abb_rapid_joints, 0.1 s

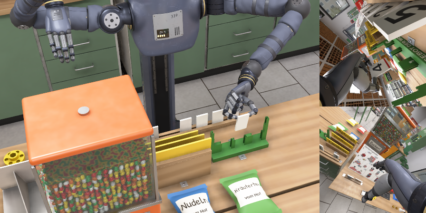R joints 23 100 29 113 105 -99 28, 356 -407 1268, 0 0 -100, 100 0 0, 96, tips 15 -12 123, 21 106 124, 4 106 125, -13 107 122, -28 104 102. L joints 102 50 -123 114 -38 -30 48, 626 116 1044, 99 -2 -15, 2 100 -2, 24, tips 16 -20 106, 16 -74 108, 6 -45 65, -10 -42 57, -21 -41 52. Torso joints 684. Base. Camera 1567 -397 2041, -73 17 -67, 27 96 -4
T_ROB_R: MoveAbsJ [22.7,100.0,28.7,113.2,104.7,-98.9,28.1], vmax, fine, tool0;
T_ROB_R: g_MoveTo 96.0;
T_ROB_R: Set_thumb [14.9,-12.0,123.1];
T_ROB_R: Set_index [21.1,105.7,124.2];
T_ROB_R: Set_middle [3.9,106.3,125.3];
T_ROB_R: Set_ring [-12.5,106.7,121.6];
T_ROB_R: Set_little [-28.2,104.4,102.2];
T_ROB_L: MoveAbsJ [101.7,49.8,-123.2,114.4,-37.6,-30.2,47.8], vmax, fine, tool0;
T_ROB_L: g_MoveTo 24.3;
T_ROB_L: Set_thumb [16.2,-19.9,106.4];
T_ROB_L: Set_index [16.4,-73.6,108.0];
T_ROB_L: Set_middle [6.0,-44.8,64.8];
T_ROB_L: Set_ring [-10.4,-42.1,57.3];
T_ROB_L: Set_little [-21.4,-41.0,52.0];
Set_torso [684.1];
Set_base [0.0,0.0,0.0];

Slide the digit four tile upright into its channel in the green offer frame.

T_ROB_R: MoveAbsJ [22.7,100.0,28.7,113.2,104.6,-98.9,28.1], vmax, fine, tool0;
T_ROB_L: MoveAbsJ [100.5,49.0,-121.8,111.3,-42.2,-25.2,48.6], vmax, fine, tool0;
T_ROB_L: g_MoveTo 9.3;
T_ROB_L: Set_thumb [16.9,-23.2,105.2];
T_ROB_L: Set_index [16.9,-68.7,106.5];
T_ROB_L: Set_ring [-10.6,-42.4,57.0];
T_ROB_L: Set_little [-20.9,-41.0,52.0];
Set_base [0.1,0.0,0.0];
